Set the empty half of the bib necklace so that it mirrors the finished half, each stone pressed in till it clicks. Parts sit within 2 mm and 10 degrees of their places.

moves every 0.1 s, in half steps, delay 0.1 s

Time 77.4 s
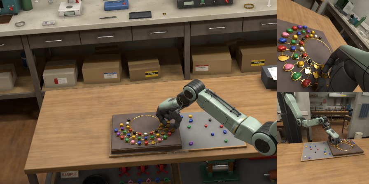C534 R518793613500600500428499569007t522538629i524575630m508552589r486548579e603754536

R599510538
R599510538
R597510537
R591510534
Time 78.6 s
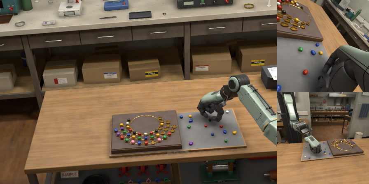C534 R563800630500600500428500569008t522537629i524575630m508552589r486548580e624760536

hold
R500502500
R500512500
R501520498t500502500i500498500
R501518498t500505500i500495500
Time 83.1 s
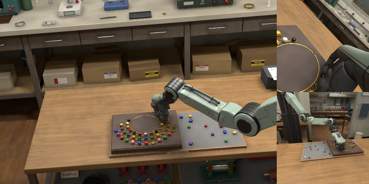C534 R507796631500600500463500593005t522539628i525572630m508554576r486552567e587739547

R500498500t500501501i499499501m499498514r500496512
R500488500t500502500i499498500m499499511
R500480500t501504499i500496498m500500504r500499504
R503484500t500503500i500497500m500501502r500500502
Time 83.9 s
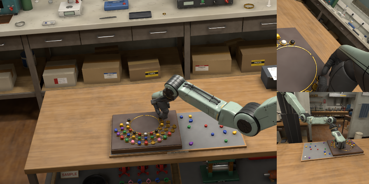C534 R508793631500600500463500593000t522543628i524568631m508553589r486548579e587739547

R500506500t500504500i501495500
R500510500t500504500i500497500
R501512498t500504500
R503518497t500500499i500499500
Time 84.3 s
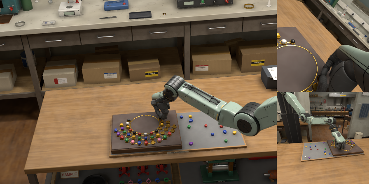C534 R507794631500600500463500593000t522547629i525563631m508552590r486548579e587739547

R503524497t501503498i501496498m500500498r500500499
R503530497t501507496i501493496m500499496r500500496
R504532498t501509496i501492496
R503530497m500500496r500500496
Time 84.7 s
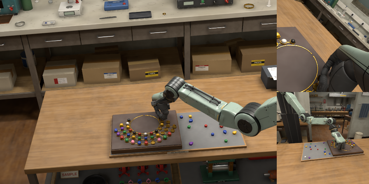C534 R507795631499600501463499593000t522546627i526562629m508552588r486548578e587739547

Rm500500496r500500497
Ri501493498m500500496r500500497
Rm500500496r500501497
R504524498r500501497
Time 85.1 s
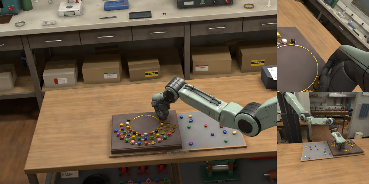C534 R508795631499600501463499593000t522547626i526561628m508552583r486548574e587739547

R513506500498502496500t501504499i500498500m500500501r501500500
R526488506498508496500t501496501i499508502r500499505
R550486515498516499500t500490502i498514502m500500509r500499507
R569492521500522500500t500490502i498513501r500500507
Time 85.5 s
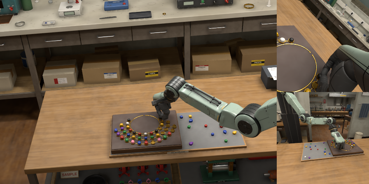C534 R510794631500600500465500594000t522547627i525563629m508552582r487548573e588740546

R576504522500524500500i499508501
R572514523500524500500t500497500
R556522520500520500500
R541528516501514498500
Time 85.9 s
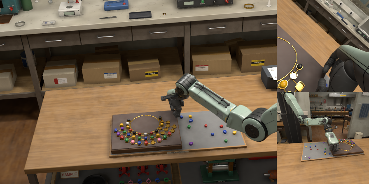C534 R525794636499600500482500598007t522537629i524576631m508552590r487548580e595745545

R524526509501508498500
R510522503
R503512500
hold
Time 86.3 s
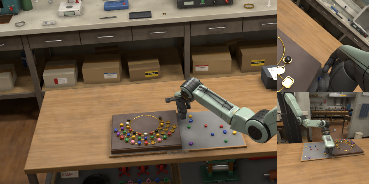C534 R531800638500600500489500599008t522537628i524576631m508552590r487548580e597746545

hold
hold
R500506500
R500512500t500502500i500498500
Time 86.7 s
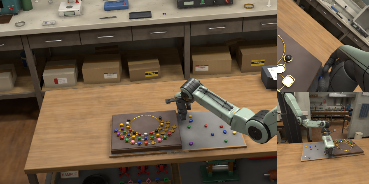C534 R531800638500600500489500599008t522537628i524576631m508552590r487548580e597747545

R500510500t500505500i500495500
R500506500
R500504500i501495500
Rt500502500i501495500
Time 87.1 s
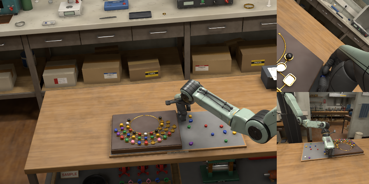C534 R531802638500600500489500599001t522541628i524571631m508552590r487548580e597747545

Rt500502500i501495500
Rt500498500i500499500
Rt500502498i500497497m500500499r500500499
R500500500t501506497i501494496m500500496r500500496
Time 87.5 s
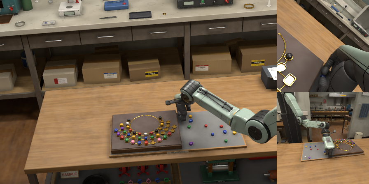C534 R531802638500600500489500599000t522541629i525568631m508552590r487548580e597747545

R500488500t501509496i502492495
R498474496500502500500m500500496r500500496
R492460485500504500500t501510496i502491496m500500496r500500497
R480452471500506500500m500500496r500500497
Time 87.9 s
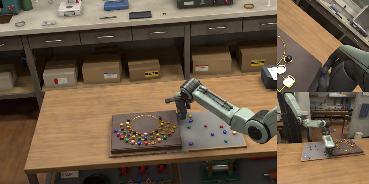C534 R531799638500600500490500600000t523541629i525568630m508552585r487548575e597747545

R464458449498508499500m500500496r500500497
R451470428498512499500m500500496r500500497
R444482420500516500500i500490494m500500496r500501497
R446492418500516500500m500500496r500501497
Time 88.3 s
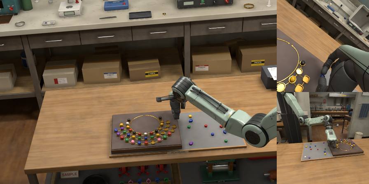C534 R523790625500600500498500600000t523542629i526569631m508552580r487549572e593747540

R449496424498514499500
R454500433498512499500t500509495i502490495m500501498r499501498
R462506445498510499500
R473512457498508499500
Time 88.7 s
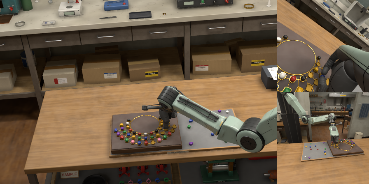C534 R512790609500600501509499600000t523542629i524568631m508553576r487550569e586746533

R483514473m500501499r500502499
R492516488
R495510496
hold
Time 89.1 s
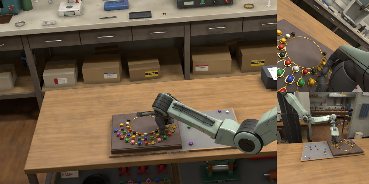C534 R509793604501600500511500599000t523542629i524568631m508554575r486552567e583745531

R500500500
R502500501500502500500
hold
R500500500
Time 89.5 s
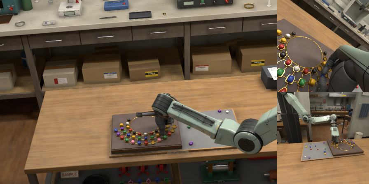C534 R509793604500600500512500599000t523542629i524568631m508554575r486552567e583745531

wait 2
R501502498500502500500
R501506498
R500508500t499507496i501493496
R500506500t500502499i501497499
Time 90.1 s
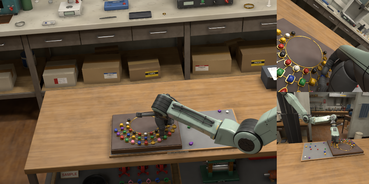C534 R509794604500600500513500599000t523542629i524568631m508554575r486552567e583745531

Rt500499500i500501500
hold
Rt500498500
Rt500497500i500504500m500499503r500499503
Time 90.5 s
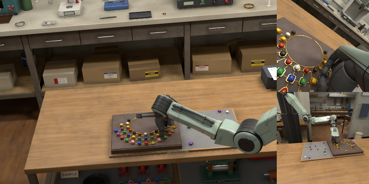C534 R509795604500600500513500599001t523541629i524569631m508554575r486552567e583745531

Rt499498500m500499507r500499506
Rt499500500r500499506
R500498500m500500507r500499507
R500492500i500500499m500500507r500499505
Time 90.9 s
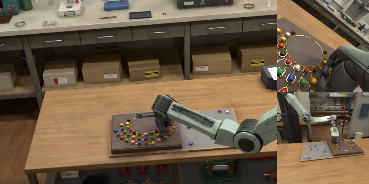C534 R509795604500600500513500599004t523539629i524572631m508553581r486551572e583745531

R500488500t500503499i500497499m500500507r500498506
R503490500t500506500i500494500
R503494500t500505500i500495500
R503500500t500504500i500495500
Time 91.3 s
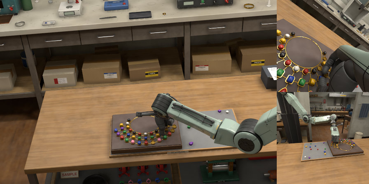C534 R509793604500600500513500599000t522542629i524570631m508553589r486549579e583745531

R503502500t500503500i501495500
R503504500t500503500
R500506500t500504500
R500510500t500500499i500499499
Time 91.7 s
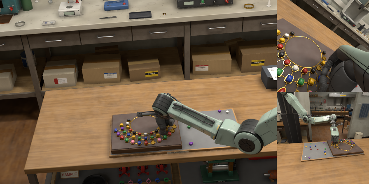C534 R509793604500600500513500599000t522546629i525564631m508553589r486549580e583745530

R501512498t500502498i500496498m500500499r500500499
R503518497t501506497i501493497m500500496r500500496
R503522497500500500500t502509496i502490495
R503528497m500500496r500500496
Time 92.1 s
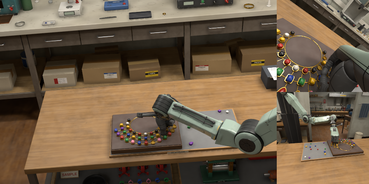C534 R509794604500600500513500599000t522547628i525563630m508553588r486549579e584745530

R503530497m500500496r500500497
R503530497t501508497m500500496r500500497
Rm500500496r500501497
Rm500500496r500501497
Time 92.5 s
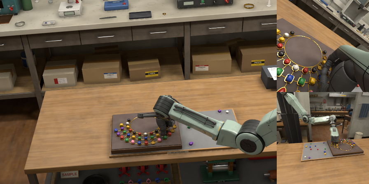C534 R509795604499600501513499599000t523548627i527562629m508553583r486549574e584746530

Rr500501497
R504526495i500492497m500500497r500500497
R513508497497504497500t501503499i500497499m500500501r500500501
R527488496497508497500t500495501i498507501m500499507r500499506
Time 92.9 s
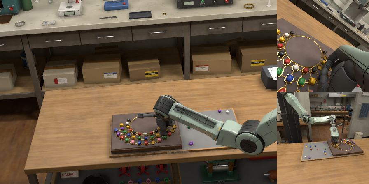C534 R509795604499600501513499599000t522548627i526562628m508553579r486550570e584746530

R548484498500514497500t500489503i498514502m500499506r500498508
R567488501501520498500t500489502i498514501r500499507
R584498502500526500500t500492501i499509501m500500503r500500504
R591504506500528500500m499501506
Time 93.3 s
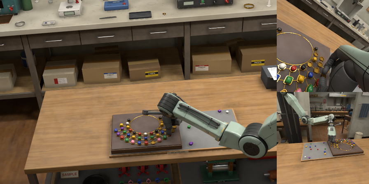C534 R519792604500600500523500597004t522539629i524573630m508552584r486548578e589749529

R596508507498530499500
R597508505498530499500
R597508505500532497500
R598510504500532497500
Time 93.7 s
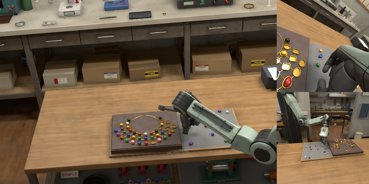C534 R539794605499600500544500590010t522536629i524577630m508553590r486549579e599756527

R596510504498530499500
R593512504498530499500
R584512505501528498500
R574512505500524497500
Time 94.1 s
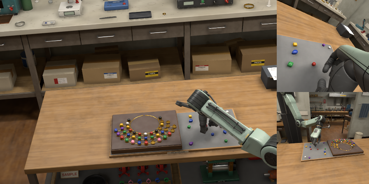C534 R561796606499600500564501577010t522536629i524577630m508553590r486549579e608760525

R561512504500518497500
R547512503501514498500
R530514502500510500500
R518514500498506499500
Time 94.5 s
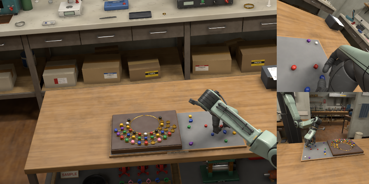C534 R575798607500600500575500567010t522536629i524577630m508553590r486549579e614762524

R508510499
hold
hold
hold
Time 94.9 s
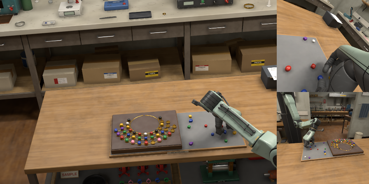C534 R577800606500600500576500565010t522536629i524577630m508553590r486549579e615763524

R499504502
R499510502t500502500i500498500
R499510502t500505500i500495500
R500508500
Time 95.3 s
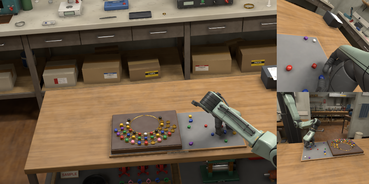C534 R577802607500600500576500565009t522537629i524576631m508553590r486549579e615763524

Ri501495500
Ri501495500
Ri501495500
Rt499502500i500495500
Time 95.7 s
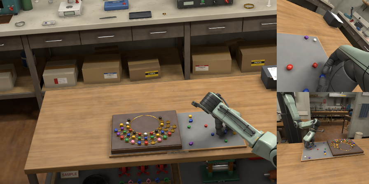C534 R577802607500600500576500565002t523541629i525570631m508553590r486549579e615763524

Rt500501498i500498498m500500499
Rt501505497i501495497m500499496r500500497
R497496500500494500500t502508495i502493495
R490488502500486500500t501506497i500496498m500500496r500500496
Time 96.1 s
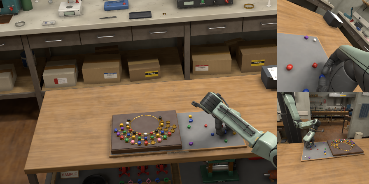C534 R577802607500600500576500565001t522540628i525568630m508552588r486549578e615763524

R482484503500474500500t501503499i500498499m501500496r500500497
R475486502502464501500m501500496r500500497
R467490502502454501500m500500496r500500497
R461490504500446500500t501505498i501496499m500500496r500501497
